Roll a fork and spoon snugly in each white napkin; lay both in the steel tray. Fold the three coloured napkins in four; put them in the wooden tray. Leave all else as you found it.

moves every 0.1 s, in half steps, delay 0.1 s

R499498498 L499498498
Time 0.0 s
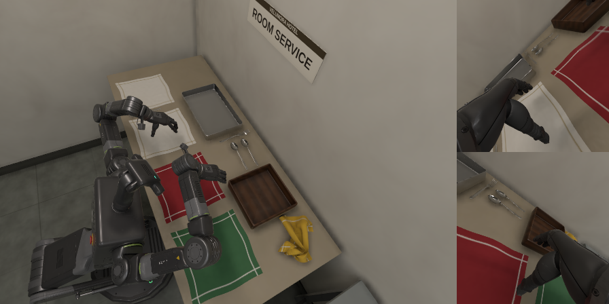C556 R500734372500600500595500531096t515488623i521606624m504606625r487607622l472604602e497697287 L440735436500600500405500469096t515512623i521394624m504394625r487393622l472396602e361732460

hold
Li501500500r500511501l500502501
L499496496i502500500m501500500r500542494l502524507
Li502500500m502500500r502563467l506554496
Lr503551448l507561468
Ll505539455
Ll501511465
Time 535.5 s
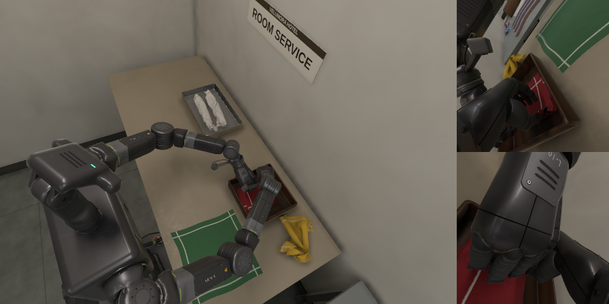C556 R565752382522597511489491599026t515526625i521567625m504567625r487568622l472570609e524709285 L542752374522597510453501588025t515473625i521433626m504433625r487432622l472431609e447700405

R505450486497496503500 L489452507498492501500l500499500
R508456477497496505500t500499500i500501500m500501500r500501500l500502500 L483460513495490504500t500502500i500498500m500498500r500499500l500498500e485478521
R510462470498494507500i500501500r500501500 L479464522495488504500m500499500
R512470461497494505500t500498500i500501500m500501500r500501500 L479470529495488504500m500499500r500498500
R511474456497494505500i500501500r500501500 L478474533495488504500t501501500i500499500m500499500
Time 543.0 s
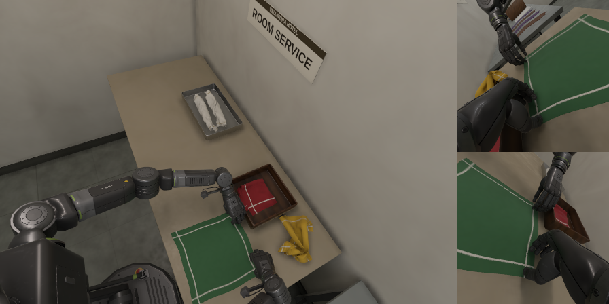C556 R550763286500600502484498599038t514521625i521573625m504573625r487574622l472576609e495705218 L525763339502600497447504585037t515479624i521427626m504426626r488427622l472424609e440700348

hold
Rt501500500
hold
L498500499t500501500
R498502499 L498502499498500501500
Rt500499500
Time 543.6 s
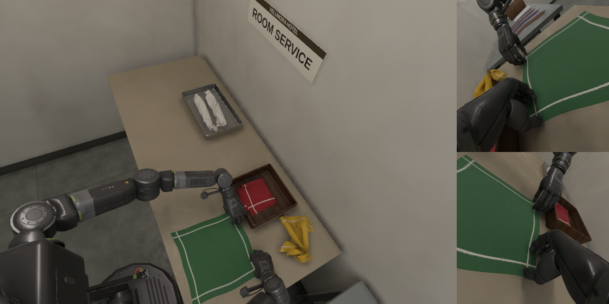C556 R550764287500600502484498599038t515521625i521573625m504573625r487574622l472576609e495705219 L526764339502600497447504585037t515479624i521427626m504426626r488427622l472424609e441701347

R498504499 L497504497
hold
L498506499
R497506497
hold
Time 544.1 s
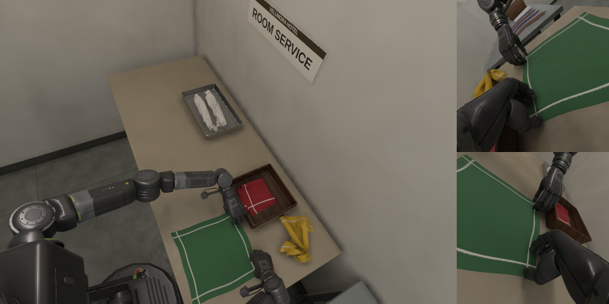C556 R550764287500600502484498599038t515520624i521573625m504573625r487574622l472576609e495704220 L526764339502600496447505585038t515480624i521427626m504426626r488427622l472424609e442700346

L498508499500500500500
Rt501499500
Rt501502500i500498500m500498500r500498500l500498500 L496506499t500498500i500502500m500502500r500502500l500502500
R498506501t501504500m500499500r500494500l500494500 L497506497t500496499i500503499m500502499r500507500l500507500
Rt500501500m500498500r500497500l500498500 Lt501490499i500506499m500503499
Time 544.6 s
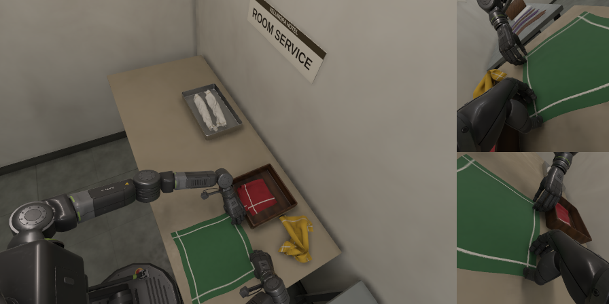C556 R550764286500600502484498599037t515521624i521572625m504573625r487573622l472575609e495704220 L526764339502600497447504585037t515480624i521428626m504427626r488428622l472425609e442700345

R496506501t500506499i500497499m500498499r500496500l500495500 Lt501480496i499510498m500505499l501505500
R496506501t501518496i500491498m500495499r500497500 L499504496t502480495i499510498m500505499
R497504503t503529491i499486496m500492497 L500504494t502477492i499513496m500508498r500503500l500503500
Rt503528490i499486496m501492498r500498500l500498500 Lt502481492i500512496m500508498r500504500l500505500
R498500501t502518493i500489497m501493499r500496500l500496500 L497500497t501488496i500509498m500507499r500505500l500505500
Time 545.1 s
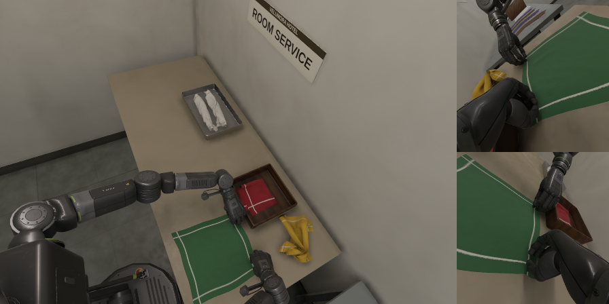C556 R550765287500600502484498599005t517543619i520560622m504565623r487567622l472569609e495704221 L526765338502600496447504585000t517455618i520443622m504436623r488435622l472432609e443701345

R496500501t500506499i500494499m500495500r500495500l500495500 L497500497t498516508i501494504m500499503r500501500l500501500
Rt498481508i501508504m499504503r500498500l500498500 L497500497t499514506i500494502m500496502r500502500l500502500
R496500499t498484508i500504503m499500503r500498500l500498500 L498502494t499504503i500498501m500499501r500504500l500504500
R498500501i500503503 L498506494t499506502i500497501m500498501r500502500l500502500
R498504501t500502500i500501500m500500501r500496500l501496500 L499506496t500499500i500501500m500501500r500503499l500503500
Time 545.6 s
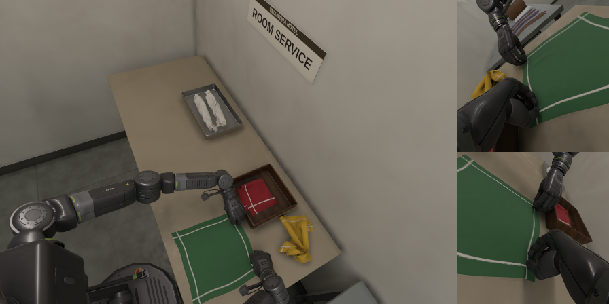C556 R550765288500600502484498599009t515537623i521561625m504562625r487562622l472564609e494704221 L526765337502600496447505585006t515460622i521440624m504437624r488440622l472438609e443701345

R498506501t502516494i500492497m501496498r500495500l501495500 L499506496t501490496i500506498m500503499
R498506501t503527488i500486495m501493497 L501508496t503480491i500512496m500506498
R498504501t503525488i499487495 L501506496t503478490i500513496m500506498
R496502501t502517491 Lt502486493i499508497m500503499
R495504504t503515492i499489495m500496498r500499500l500499500 L497504497t500513505i500495502m500497502r500501500l500503500
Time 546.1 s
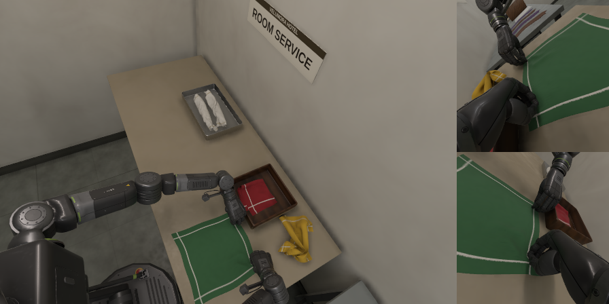C556 R550765289500600502484498599000t515552618i521557623m505556623r487557622l473559609e494703223 L527765337502600496447505585000t515451619i522445623m504443622r488442621l472440609e444701343

Ri500488496m500496499 Lt500509505i500499502m500500503r500504500l500505500
R498498499t500486506i500503502m500502502r500497500l500497500 L498498499500500500500i500498502l500505500
Rt500490506i500501502m500500502r500494500l500495500 L498500501t500502503i500500502m500502502r500504500l501506500
Ri499498501m500498502r500494500l500495500 Lt500500502i500503501m500504501r500504500l501506500
Rt500498503i500497501r500494499l500494500 Lt500499501i500504500m500505500r500504500
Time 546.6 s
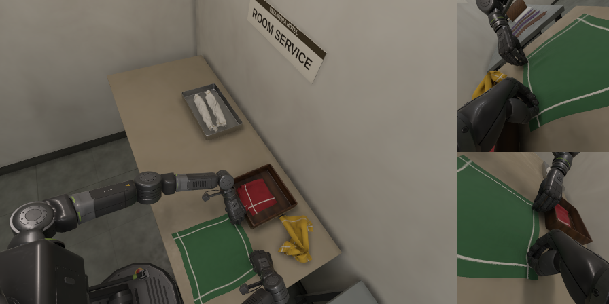C556 R550765289500600502484498599000t515543623i521557625m504556625r487553622l473555610e494703223 L527765336502600495447505585000t516458624i521444625m504444625r488446621l472447609e443700344

Rt500502501i500496500m500496500r500495499l500495500 Lt499496501i500506500m500505500r500504500l500503500
Rt501503500i500495500m500495500 Li500507499m500506500r500504500
Rt501504500i500494500m500495500 Lt499496500m500505500r500504500
R499504498i500494499m500495500 Lt500489496i499510497m500505498
R499506498t501505498m500498499 Lt502475490i498516494m501507496
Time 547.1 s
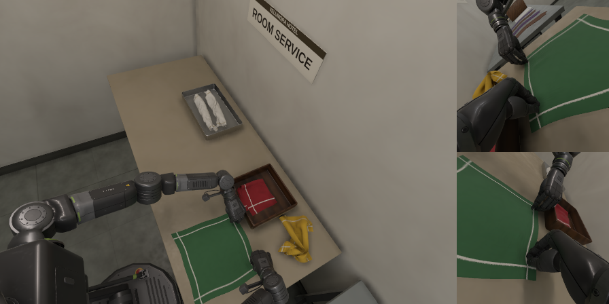C556 R550764289500600502484498599000t515544625i521554627m504551626r487547621l473549610e494703223 L527764336503600495447505585000t515456626i522447626m504451626r488452621l472451609e444700343

Rt502519493i499487495m500493497 Lt504464482i497522490m501509494
Rt504532486i498482492m501490495 Lm501509495
Rt505536483i497480491m501489495
Rt506535483 L498506499
Rt505534483i497479490 L498506499
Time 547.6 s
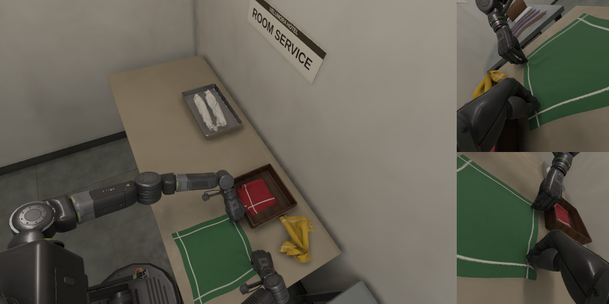C556 R550764289500600502484498599000t514547624i522551626m505548625r487547621l473549610e494702223 L527765336502600496447505585000t515452624i522448626m505453625r488453621l472451609e444700343

hold
hold
R495506497
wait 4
L498504499
R497508497
hold
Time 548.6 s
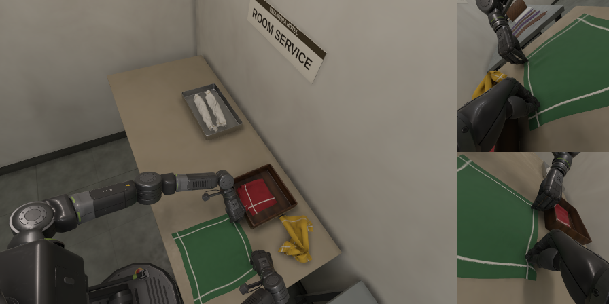C556 R550764289500600502484498599000t515548624i523551626m505547625r487547621l473549610e494703223 L527765336502600495447505585000t515452624i522448626m505453625r488453621l472451609e444700343

hold
R495500497 L498496499
R495492497498500501500t505532484i496480491 L498488499502500501500
R495484497t503521490i497486494m500496497r500503501l499503500 L498482499t503478489i497515493m499504497r499496500l500497500
R495478497t501508496i498492497m499498498r500502500l500502500 L498476499t501492496i498508497m499501499r500497500
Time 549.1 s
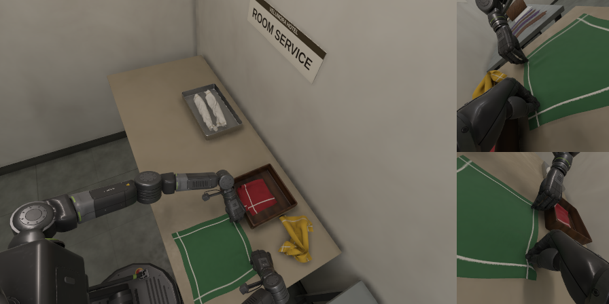C556 R550764289500600502484498599000t515548624i523551626m505548625r487547621l473549610e494703222 L527764337502600496447504585000t515452624i522448626m505453625r488453621l472451609e443700344

R497478497t500491501i498502500m499507501r500507500l500507500 L494478502t500509500i500498499m499493501r500493500l500493500
R497482497t500497500i498500500m499502500r500502500l500501500 L493480504t501504500i502503499m500497501r500498500l500498500
R499484496t501494500i499501499m500507501r500506500l500505500 L493486506t500509500i501497499m500492500r500493500l500495500
R499488496t501499500i500503500m500501500r500501500l500501500 L495488505t500504500i500500499m500496500r500497500
R499490498t502494500i500508500m500507500r500507500l501505499 L495490505t500508500i500494499m500492500r500492500l500493500
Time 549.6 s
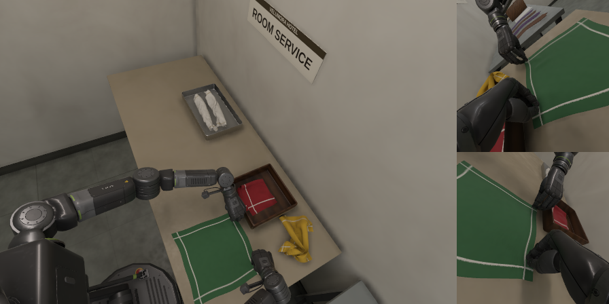C556 R550760288500600501484499599000t513541625i521550626m504552625r487552621l472554610e495704220 L526760338502600496447504585000t515458624i521446626m504448625r487447621l472446609e441699347

R499492496t502490500i501514501m500510500r500511500l500508500 L495490504t500512501i500489500m500489501r500489500l500488500
R497494497t501485499i500517499m500511499r501510500l499514500 Lt500516500i500484500m500488500r500490500l500486500
Rt500484500i500517500m500512500r501512500l498515501 Lt500514500i500486500m500487500r500487500l500491500
Rt500489500m500511500r500510500l500512500 Lm500491500l500491500
Rr500509500
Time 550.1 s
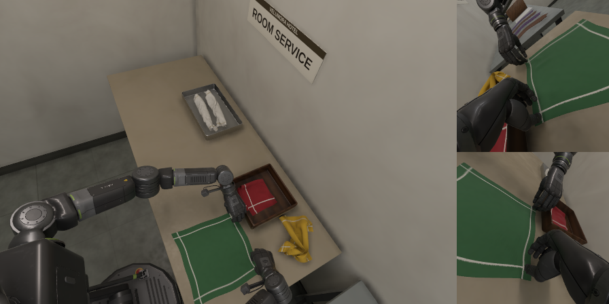C556 R550759288500600502484498599025t515526624i521567625m504565625r488565621l472569610e495703219 L526758339502600496447504585029t515475624i521430625m504432625r488433621l472430609e441699348

Ri500502500
Rm500502500r500502500 Lm500499500
hold
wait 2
R495496497
R493496496 L493498496 B502500500
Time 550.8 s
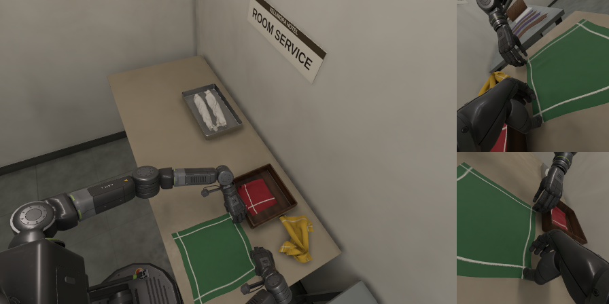C556 R550759288500600501484498599039t515520625i521573626m504574625r488574621l472575609e495703219 L526758339502600496447504585038t514480624i521427625m504427625r488427621l472424610e441699348

R488498493 L488498493 B505500500
R483500490 L483498492 B508500500
R478500489 L479500491 B511501500
R478498487 L476500488 B513501500
R473498487 L473498487 B514501500
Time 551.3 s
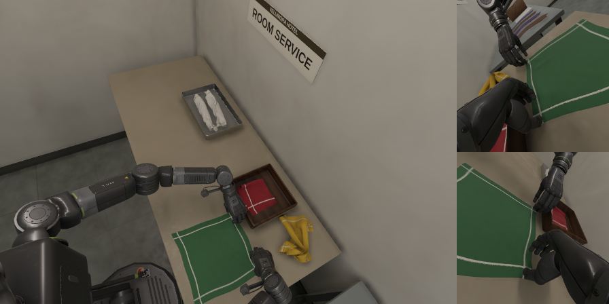C556 R550759288500600502484498599039t515520625i521573626m504574625r488574621l472575609e498707215 L526758338502600497447504585038t514480624i521427625m504427625r488427621l472424610e439701353

R473498487 L473496487 B514501500
R473498487 L473498487 B513501500
R476498488 L476496488 B511500500
R483498490 L481498491 B509500500
R486498494 L485496492 B506500500
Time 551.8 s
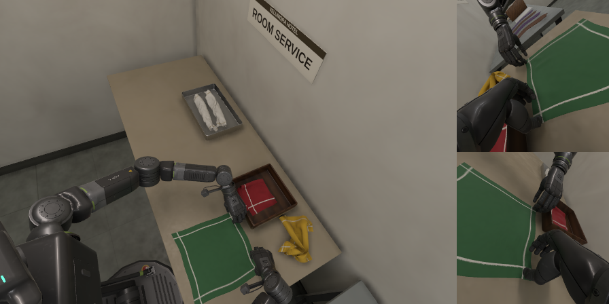C556 R550759288500600501484499599039t515520625i521573626m504574625r488574621l472575609e502713210 L526759339502600497447504585038t514480624i521427625m504427625r488427621l472424610e438703362

R493496496 B503501500
hold
hold
hold
hold
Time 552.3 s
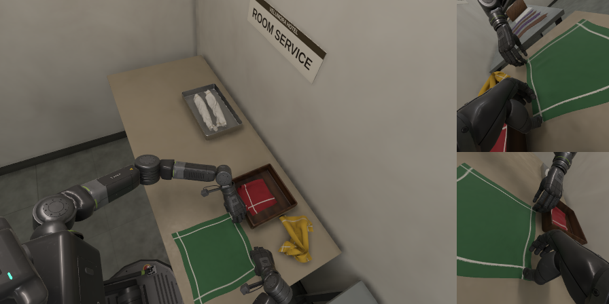C556 R550759288500600501484499599039t515520625i521573626m504574625r488574621l472575609e503714209 L526758339502600496447504585038t514480624i521427625m504427625r488427621l472424610e438704364

R499500498502490499500 L503498497500504500500
R502500499502480501500 L505500495499508498500
R502502501502474501500 L507502494499510498500
R502504501502472499500 L505504495500508500500
R502508499502478499500 L505508495500506500500
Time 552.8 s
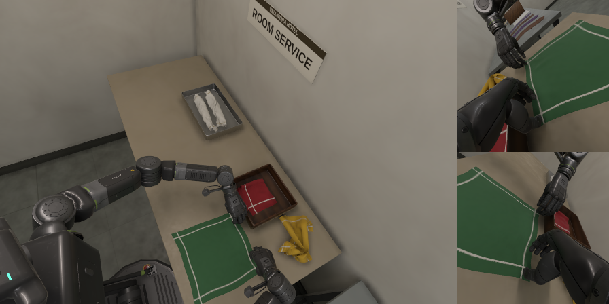C556 R550759288499600503473497596039t515520625i521573626m504574625r488574621l472575609e504712213 L527759338502600496451505587038t514480624i521427625m504427625r488427621l472424610e440704362

R499510498500486500500 L503512497
R499512498500492500500 L501514498
R498512501500494500500 L499514498502502499500
R498512499500494500500 L499514498
R499512498500494500500 L499512498500502500500
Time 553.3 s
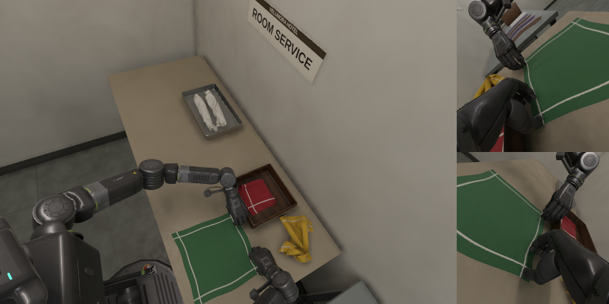C556 R551763289498600503460496592039t515520625i521573626m504574625r488574621l472575609e505709219 L528762338502600496454504589038t514480624i521427625m504427625r488427621l472424610e443705359

L499506498
R498500499
Lt501500500
Ll500500499
hold
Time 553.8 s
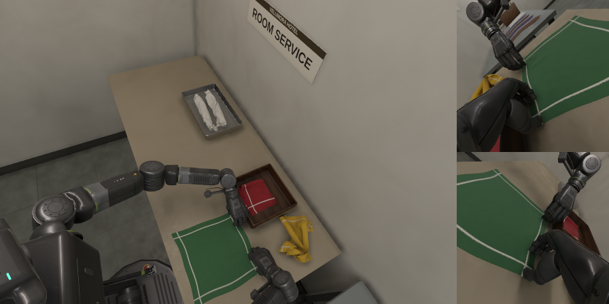C556 R551764289498600503458497591039t515520625i521573626m504574625r488574621l472575609e505708221 L528764338502600496455504589038t515480624i521427625m504427625r488427621l473424609e443705358

R499504498 L499502498
Rt500501500 L499504498
R498506499 L498506499
hold
Lt501500501l500500501
Rt500501499 L498508499
hold
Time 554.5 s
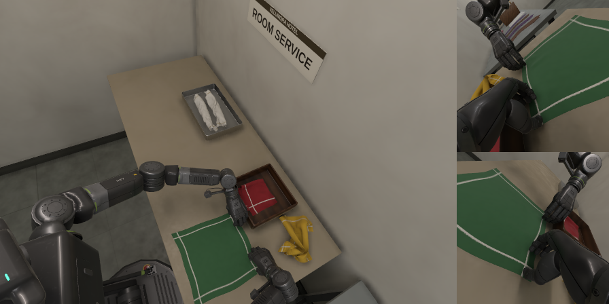C556 R551764289499600503458497591038t515520625i521573626m504574625r488574621l472575609e505708221 L528764337502600496455504589038t515480624i521427625m504427625r488427621l473424609e444705358

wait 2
R498506499 L498508501
Rt501501501 Lt501499500
Rt500502501i500499500m500498500r500498500l500499500 L496506499t500498500i500502500m500502500r500501500l500501500
R498508501i500497500m500499500r500494500l500495500 Lt500495499i500501500m500501500r500505500l500505500
Rt501508499i499494499m500497500r500493500l500493500 L498506499t500490498i500504499m500502499
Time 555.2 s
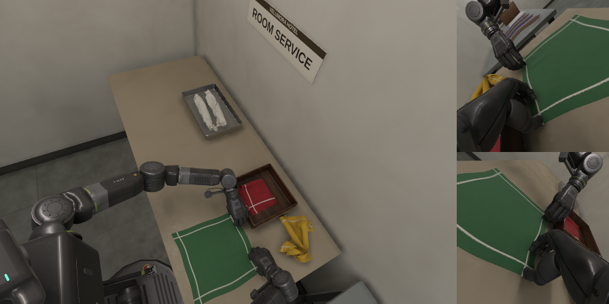C556 R551764289499600503458497591038t515520624i521573626m504573625r488574621l472575609e505708221 L528764337502600497455504589038t515480625i521427625m504427625r488427621l473424610e444705358

R496508501t500504500i500498500r500499500l500499500 L499506496t501482496i500507499m500504499l500504500
R496506499t500508499i500496499r500497500l500496500 L500506494t502482496i500508499m500504499
R494504500t500500501i500499500m500498500r500501500l500501500 Lt502479493i500511498m500507499r500502500l500503500
Rt500501500i500498500m500499500r500497500l500497500 Lt502482494i499511498m500507499r500504500l500504500
R496504501t501511498i500494499m500496499r500496500l500496500 L498502499t501489496m500506499r500505500l499505500
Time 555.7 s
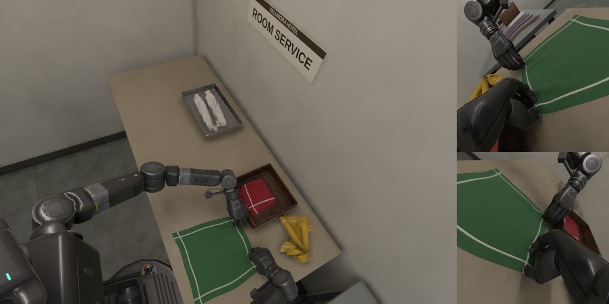C556 R551764289499600503458497591028t515526624i521567625m504570625r488568621l472569609e505708222 L529765337502600496455504589009t517459620i521437624m504433624r488432621l473430610e444706357

R496506501t502523493i500487497m500493498r500495500 L499504498t500497500m500504500r500505500l499505500
Rt503529489i499484495m500491497r500496500l500496500 L499506498t500499501i500504499r500505500l500505500
R496502501t502522491i499487496m500492498r500496500l501496500 L499506498t500501502i500503500
R498502501t501512495m500494499r500496500l501496500 L499508496t500502501m500502500r500503500l500503500
R498504501t502512495i500490497r500496500l500496500 Lt500499500i500503499
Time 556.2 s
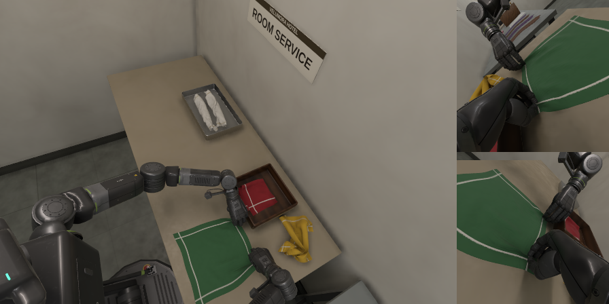C556 R550765290498600503458497591000t516544619i521558623m504561622r488562621l472564610e504708222 L529765336502600496455505589000t516454619i520441623m504439624r488439621l473437610e444706357

R498506501i500489497m501496500r500496500l500497500 L499508496i500503499m500502500r500502500l500502500
R496506501t501512496l500497500 Lt501495499i500504499m500502500
R496506501m500496499r500497500 Lt502489495i500507498m500504499
Rt501515494i499488496m500495499l500497500 L499508496t502485494i500510497m500505499
R498508501t501514494r500498500 Lt502483492i500511496m500506498r500501500l499501500
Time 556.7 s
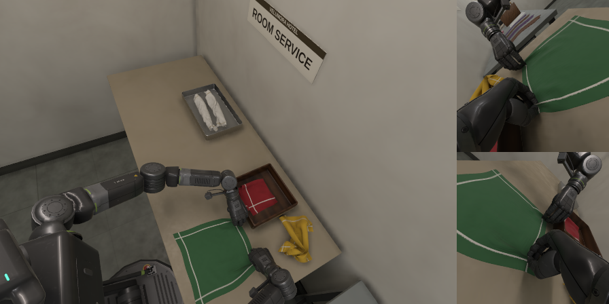C556 R550765290498600504458496591000t517544620i521557624m504558624r488557622l473559610e504708222 L529765336503600496455505589000t516455620i521442623m504441624r488442621l473440610e445706357

R496508501t501516493i499486495m500494498r500498500l500498500 L498508494t502482491i499512496
R496506501t502518491i499485494m500494497r500498500l500498500 Lt502481491i499513496m500506498r500502500l500502500
Rt502519491i499484494m500494498 L499508496
R498506501t502520491m501494498r500499500 L499508496i500514495m501506498r500502500l500502500
Rm501494498r500499500l500499500 Lt503480490i499515495m501506498l500502500
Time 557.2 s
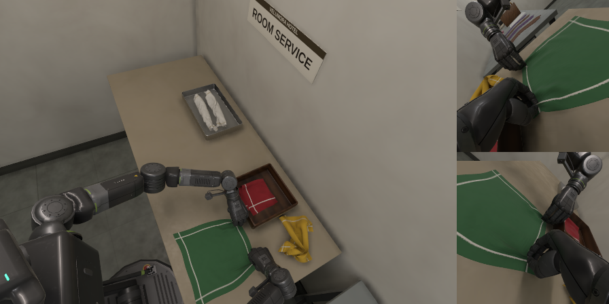C556 R550765291498600504458496591000t517544620i522557625m504556624r488554622l472556610e504708223 L529765335503600496455505589000t516454621i521442624m504443624r488444621l473442610e445706356

R498508499t502521490i498483493m501493497r500498500l500498500 L499508496r500502500
Lm500506498
Ri498482493r500498500 L498508499t503479489i500516494l500501500
Lt503478489r500501500
Rt501522489m500493497 Ll500501500
R499508496l500499500 Lm501505498
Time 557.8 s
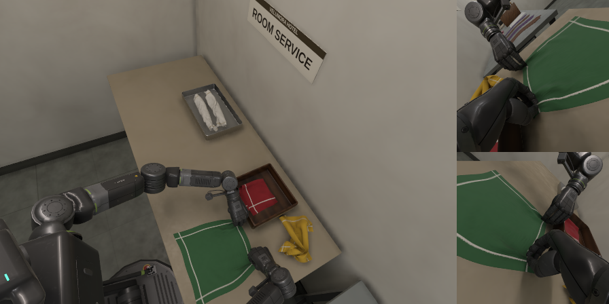C556 R550765292498600504458496591000t518545621i524556625m505555624r488551622l472553610e504708223 L530765335503600496455505589000t517455621i521442625m504446624r488446621l473444610e445706356

Rr500499500 Lr500501500l499501500
Ri496483492m500493497 Lt502478489
R498506494 L495506497
R494496493499500496500 L490494494502500499500
R490480492500500492500i494484493l500499500 L488480493505500496500i498517493m500506497l500501500
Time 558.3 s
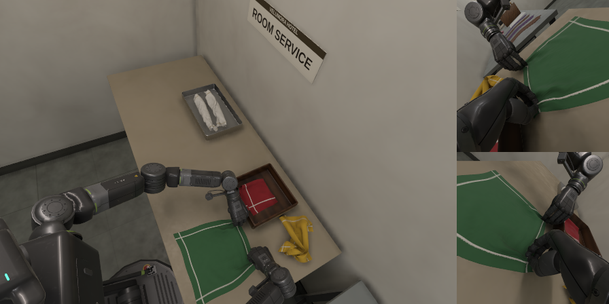C556 R550765292498600504458496591000t516547620i526554625m504555624r488550622l472552610e504708223 L530765335503600496455505589000t517454621i522441625m505446624r488447621l472445610e445706356

R488466493503500489500 L486466494506500492500
R486456494506500486500 L486456494506500486500i498518493r500501500
R483450492508500485500 L483450492508500483500
R480448489510500483500i498484493m501492497 L481448491510500483500
R473448487509500481500 L476446488509500481500
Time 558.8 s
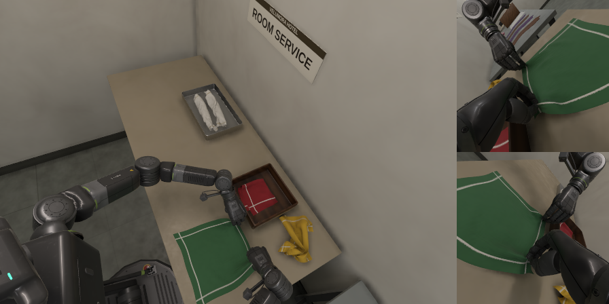C556 R547756290509599507457497590000t514550619i521551624m504555624r488550622l472551610e504713211 L527756334511599501455504589000t516453621i520441625m504446624r488448621l473446610e437705364

R469450486509500481500 L471450485509500481500t503478489
R465454485510500483500t505518491r500499500 L466454482507500481500
R462456483510500483500 L462456481507500481500e457484533
R457460481510500483500 L457460481509500481500t503478488i500519492l500501500
R455464479509500481500i502483493l500499500 L455464479510500483500
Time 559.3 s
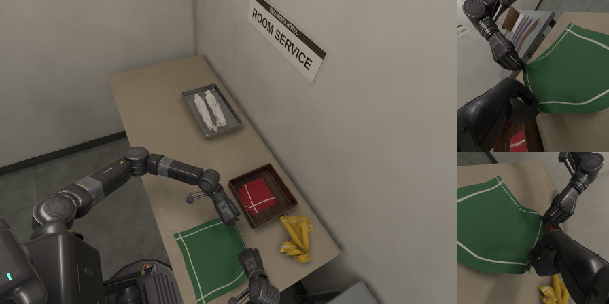C556 R540744287526595515457497590000t513549620i518553625m504555625r488549622l472551610e501717197 L520744330528595510456504589000t516453622i520441626m504446624r488448621l473446610e425702374

R452470478509500481500m501491496 L452470478508500483500
R450476478510498483500 L452474478507502481500m500506498r500501500
R448482477508498483500i502482492r500499500 L450480476509502481500
R448484475507500481500t506519490m501490496 L448484475510500483500
R448490475509500481500 L446490476510500483500t501478488
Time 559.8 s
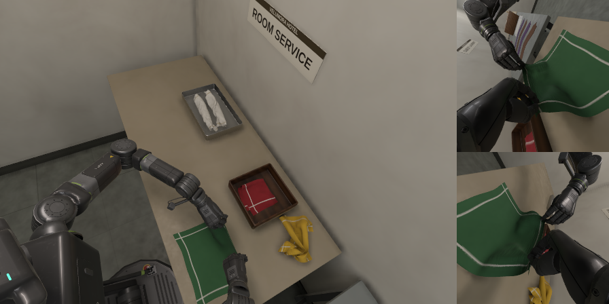C556 R528736282541588523456497590000t513549620i518553625m504555625r488549622l472551610e496721183 L508736325544588517457504590000t518453621i523441626m504449623r488449621l473447610e413699379

R448496475510500483500 L446496476509500481500
R448502477510500483500 L448504475509500481500
R446506477509500481500l500499500 L448508475509500481500
R448514477509500481500 L448514477510500483500
R450520476509500481500 L450518478510500483500
